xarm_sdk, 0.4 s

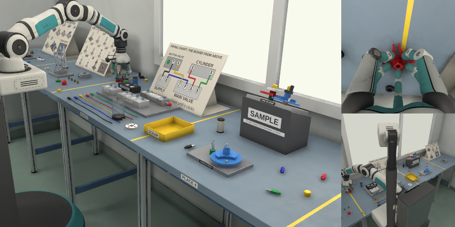R 734 215 23, 0 0 -100, 74 67 0, 37, tips 0 -27 146, 25 -8 146, 16 22 146, -15 22 146, -26 -9 147. Base. Camera -400 -1694 590, 58 74 -34, 79 -62 1
arm.set_servo_cartesian([734.2, 215.3, 23.2, -179.9, 0.1, 132.0])
arm.set_gripper_position(200)
arm.move_thumb(0.0, -26.6, 146.5)
arm.move_index(24.8, -7.8, 146.0)
arm.move_middle(15.7, 21.6, 146.4)
arm.move_ring(-15.2, 21.5, 146.3)
arm.move_little(-25.6, -8.5, 146.7)
base.move(0.0, 0.0, 0.0)

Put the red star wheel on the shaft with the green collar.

arm.set_servo_cartesian([734.1, 215.1, 23.3, -180.0, 0.1, 132.0])
arm.set_gripper_position(150)
arm.move_thumb(0.0, -21.6, 146.5)
arm.move_index(20.8, -6.8, 146.1)
arm.move_middle(12.7, 17.6, 146.3)
arm.move_ring(-13.7, 18.0, 146.3)
arm.move_little(-20.6, -6.5, 146.7)
base.move(0.0, 0.2, 0.0)
